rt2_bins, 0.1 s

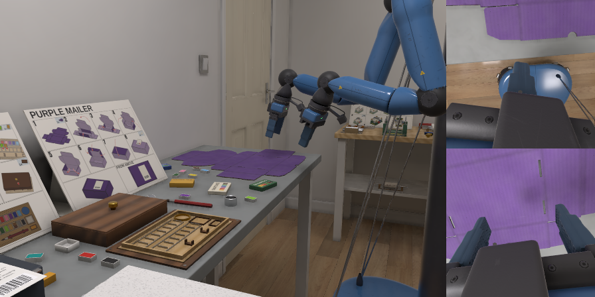R 511 -54 115, 24 0 -97, 0 -100 0, 94. L 341 138 116, 36 -9 -93, -25 -97 0, 0. Base. Camera 20 1516 361, 41 -89 -19, -91 -41 0

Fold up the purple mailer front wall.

0 134 129 124 128 129 128 0 125 123 123 127 124 126 252 128 128 128
